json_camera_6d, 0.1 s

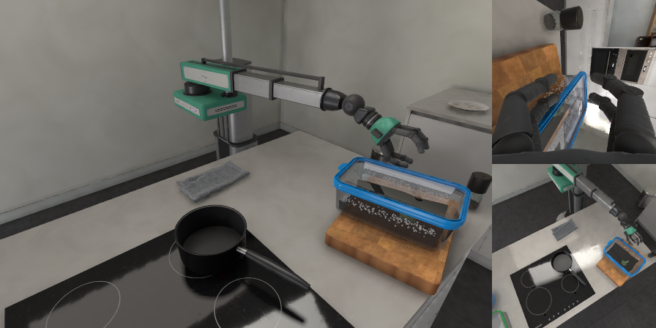R 514 -28 859, 61 70 -37, 27 -63 -73, 50, tips 18 -33 146, 18 33 146, -18 33 146, -18 -33 147. Camera 1495, -3 -87 -50
{"arm": {"position": [0.514, -0.028, 0.859], "rotation": [0.742, -0.348, 0.573, 0.271, -0.626, -0.731], "gripper": 0.050, "thumb": [0.018, -0.033, 0.146], "index": [0.018, 0.033, 0.146], "middle": [-0.018, 0.033, 0.146], "ring": [-0.018, -0.033, 0.147]}}

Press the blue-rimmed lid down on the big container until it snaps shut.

{"arm": {"position": [0.521, -0.018, 0.851], "rotation": [0.746, -0.347, 0.568, 0.278, -0.613, -0.740], "gripper": 0.050, "thumb": [0.018, -0.033, 0.146], "index": [0.018, 0.034, 0.146], "middle": [-0.018, 0.033, 0.146], "ring": [-0.018, -0.034, 0.147]}}
